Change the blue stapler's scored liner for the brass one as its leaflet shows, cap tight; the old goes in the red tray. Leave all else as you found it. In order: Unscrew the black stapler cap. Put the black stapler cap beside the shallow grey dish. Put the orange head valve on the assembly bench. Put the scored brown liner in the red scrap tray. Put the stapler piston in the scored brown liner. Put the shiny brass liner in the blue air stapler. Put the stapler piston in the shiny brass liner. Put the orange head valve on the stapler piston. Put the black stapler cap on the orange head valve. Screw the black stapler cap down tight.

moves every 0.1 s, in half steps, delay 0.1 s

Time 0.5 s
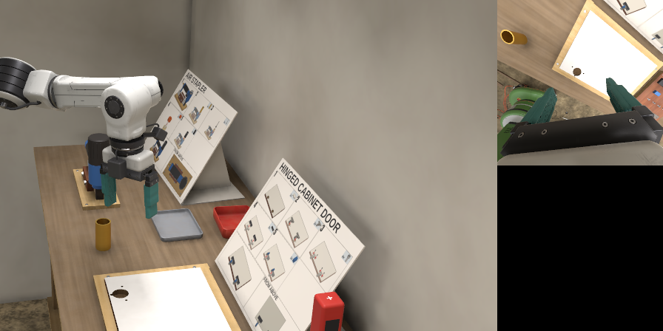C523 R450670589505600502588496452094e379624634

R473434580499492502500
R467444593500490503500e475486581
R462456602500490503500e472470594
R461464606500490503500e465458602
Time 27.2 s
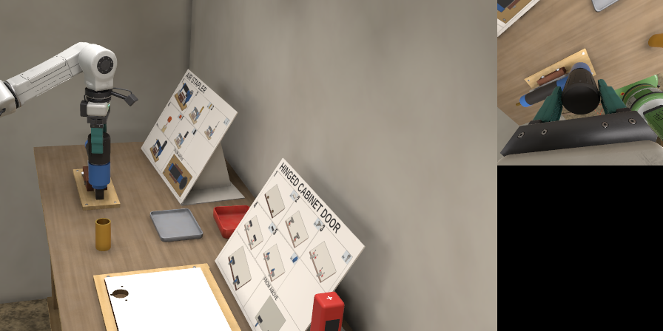C523 R413686699500600500506500400069e345649656

R500502497500524500500e492490506
R501502498500568500500e476466524
R500500500500600500500
R497500500500612500500e477462527
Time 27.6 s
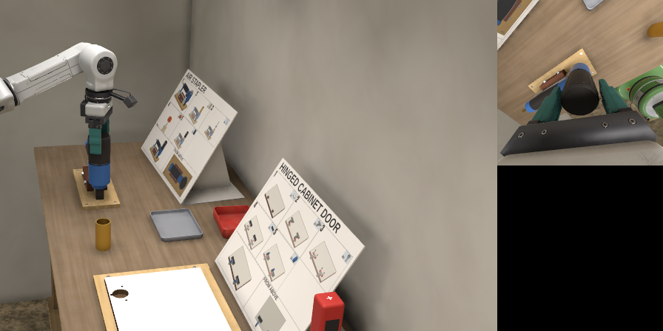C523 R414687699500600501475501403069e342644660

R498500499500614500500
R499498502500614500500
R500500500497614500500e489468519
R500500500499614502500
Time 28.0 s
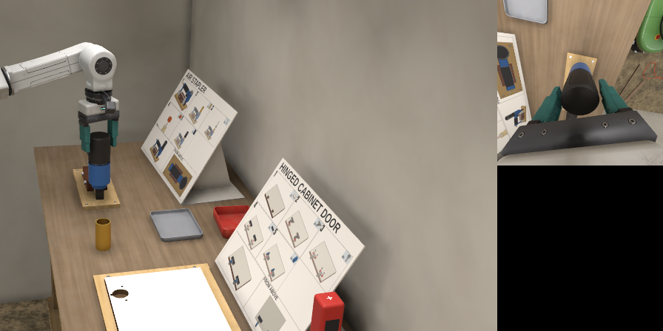C523 R414687699500600501412500452069e339638664

R500500500500612500500
R500500500500612500500e488470516
R500498500500614500500
R500498500500614500500
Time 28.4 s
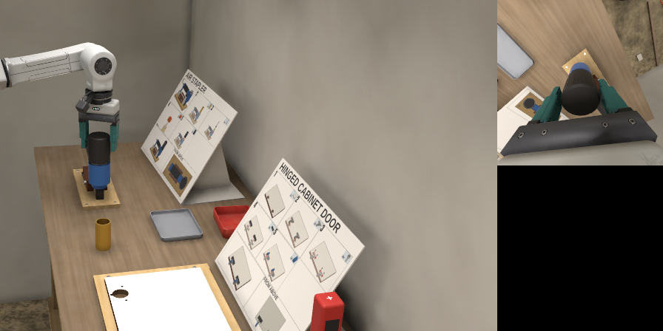C523 R414687699500600501405500531069e337632668

R500500500500614500500e494472513
R498500499500614500500
R500498500500614500500
R500500500500612500500
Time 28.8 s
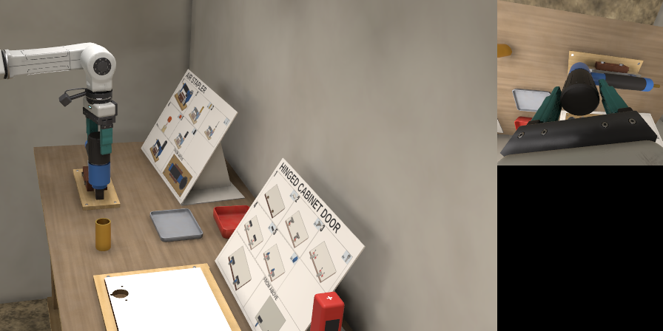C523 R413687699500600500459500591069e336626670

R500500500500612500500
R498500499500614500500
R500498500500614500500
R500500500500614500500
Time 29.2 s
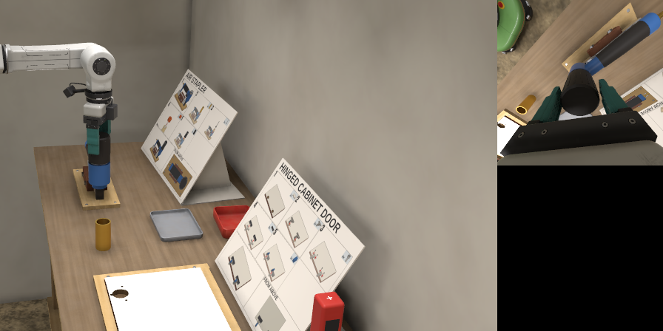C523 R413687699500600500538500592069e335623672

R500500500500614500500
R500500500500614500500e502474510
R500500500500614500500
R500498500500614500500
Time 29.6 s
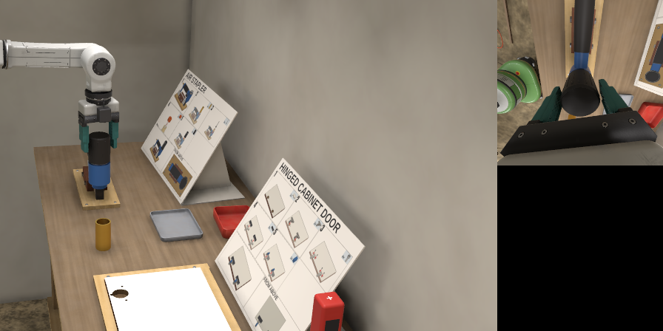C523 R414687699500600500590500544069e335619673

R501500498500588500460
R500498500500544500460
R498500499500512500460
hold
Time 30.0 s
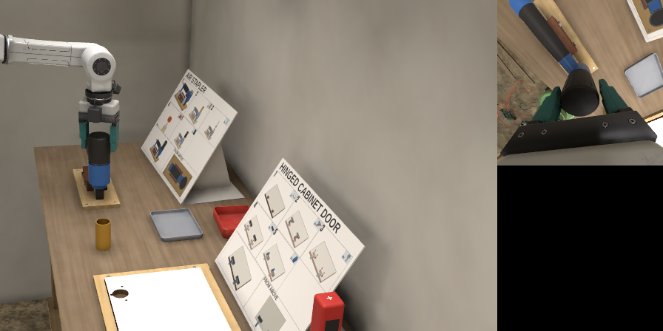C523 R414687699500600500599500486069e336616674

hold
R500500500500500500460
R500500500500500500490
R500500500500500500490
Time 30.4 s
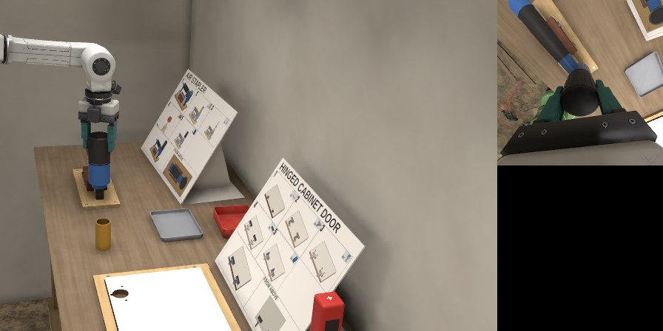C523 R414687699500600500599500485058e336616674

R500500500500476500490
R500500500500432500500e501506498
R500498500500400500500
R500498500500388500500
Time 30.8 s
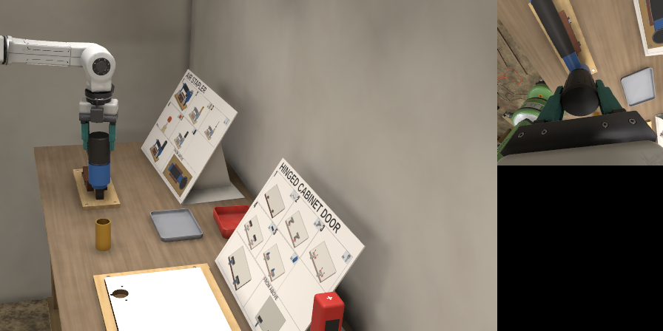C523 R413687699500600500599500516058e336617674

R500498500500386500500e501520493
R500498500500386500500
R500498500500386500500
R500498500500386500500e499520492
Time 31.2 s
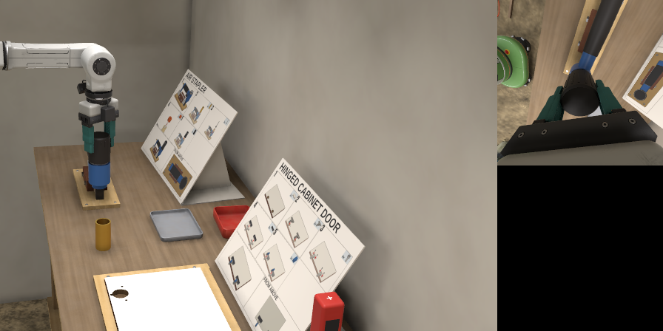C523 R413687699500600500547500588057e336623672

R500498500500386500500
R500496500500386500500
R500496500500386500500
R500496500500386500500e503522490
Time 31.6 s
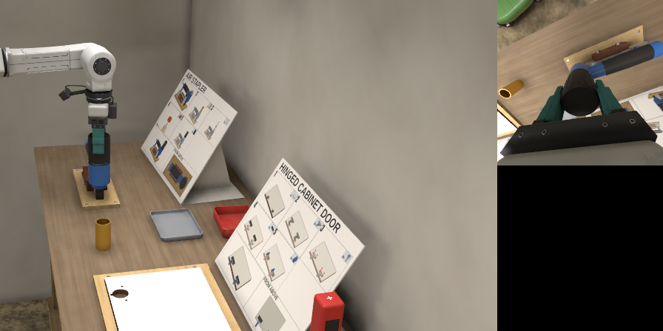C523 R413687699500600500477500597057e336626670

R500496500500386500500
R500496500500386500500
R500496500500386500500e506526487
R500496500500386500500
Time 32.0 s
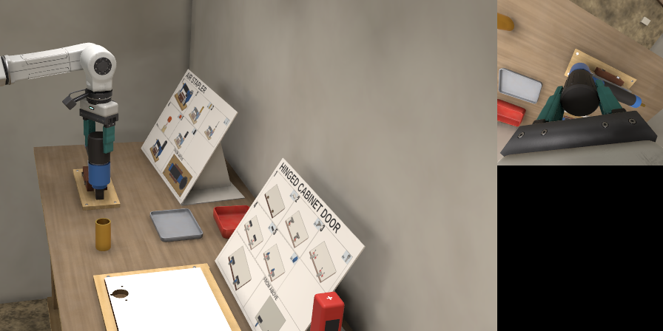C523 R413687699500600500409500540057e337634667

R500496500500386500500
R500494500500386500500e510526485
R500494500500388500500
R500494500500388500500
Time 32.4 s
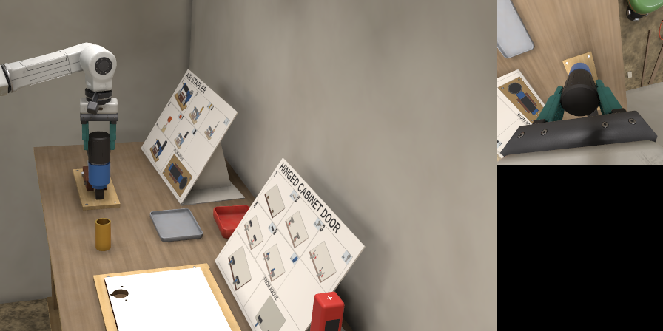C523 R413687699500600500405500470057e339638664

R500494500500386500500e514526483
R500494500500386500500
R500492500500386500500
R500496497500386500500e518528482
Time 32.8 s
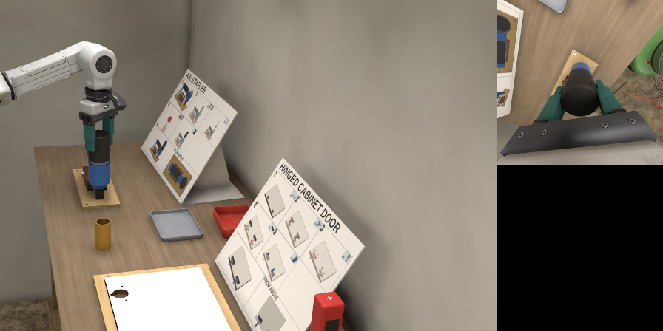C523 R413686699500600500457500410057e342644660

R500498497500412500500
R501498498502456501500
hold
R500498500500498500500
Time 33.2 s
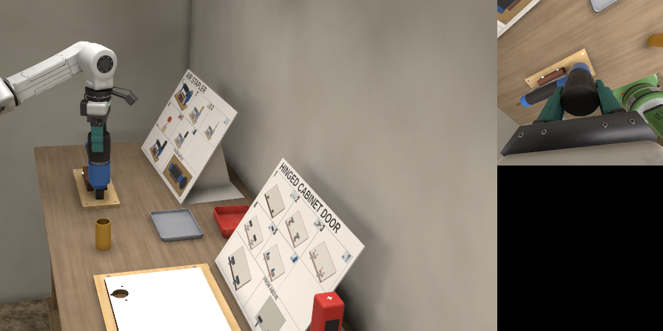C523 R414686699500600500506500400057e345648657

hold
R500496500
R500478500
R500458500e497480516
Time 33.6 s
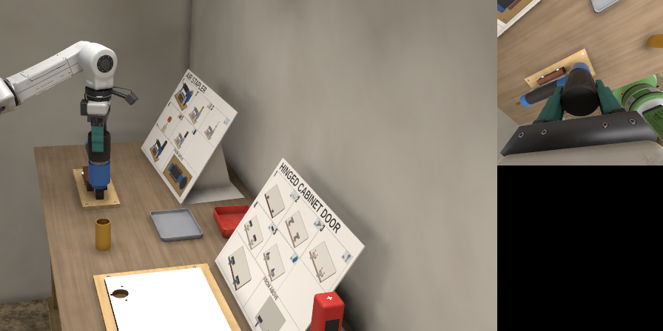C523 R414685699500600500506500400057e345648657

R500440500e491462529
R503432497500504500500e487446539
R519430490500522500500e492432546
R540436479500544500500e505422549
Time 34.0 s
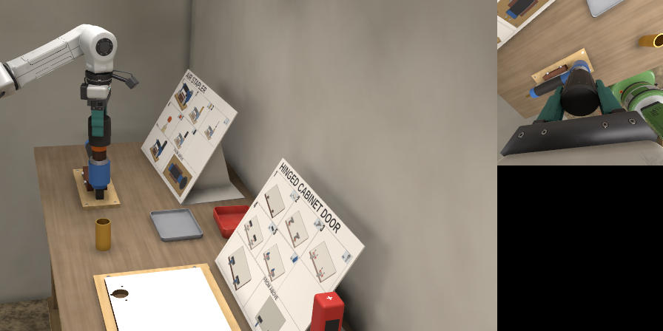C523 R415671698500600501500501400057e343638665

R567456465500564500500e525412551
R586478455499578502500e540404548
R596498450497586500500e559422535
R596512450498588499500e572458517
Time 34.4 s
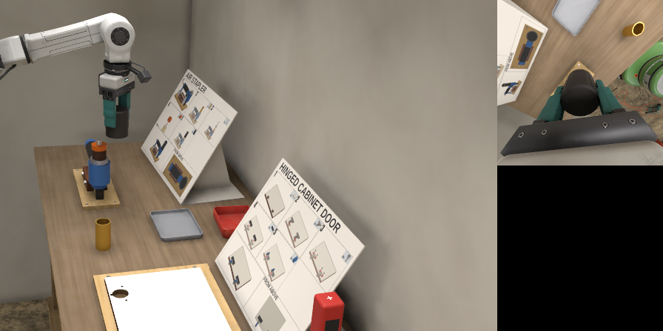C523 R431666690499600500450500414057e351620675

R594526449498588499500e578488501
R593538451500588500500e580498493
R586550455501588498500e577506487
R579560460501588498500e572510483
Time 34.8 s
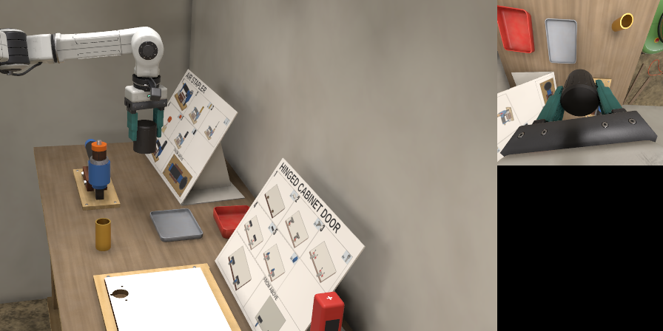C523 R450673680499600500408500461057e368618674

R570572462498588499500e566520478
R561582468498586499500e560528473
R549592474500586500500
R540598479501588498500
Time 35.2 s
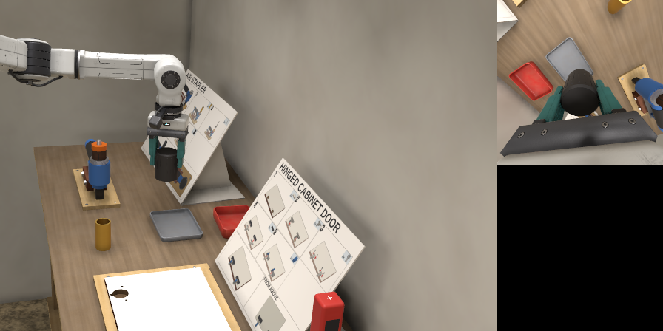C523 R462687674500600499401500515057e378621670

R527604487501588498500
R518604492501586498500
R507588495500576500500
R501568498500564500500e517518480
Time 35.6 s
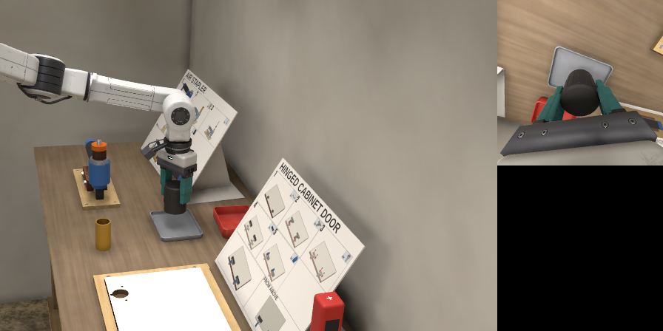C523 R468711671500600500433500574057e388630661

R500548500501548498500e510510488
R500534500501532498500
R498516499500516500500
R498504499500506500500
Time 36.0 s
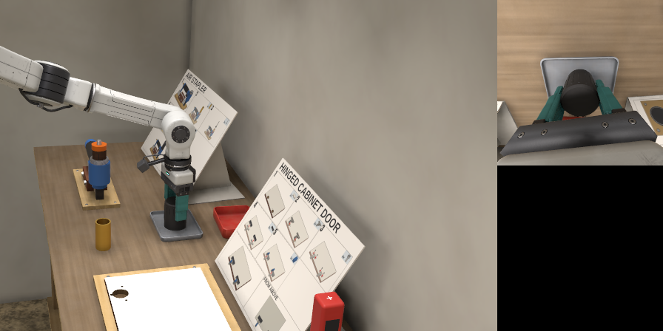C523 R468718671500600500453500588058e390632660

hold
hold
R497502500500500500514
hold
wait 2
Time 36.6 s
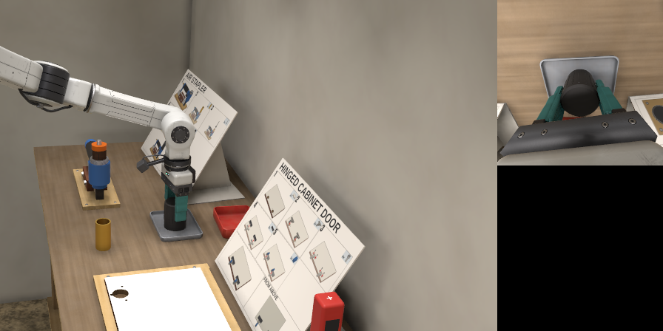C523 R468718671500600500455500589057e390632659

hold
hold
R501488498500510500500
R501468498500530500500
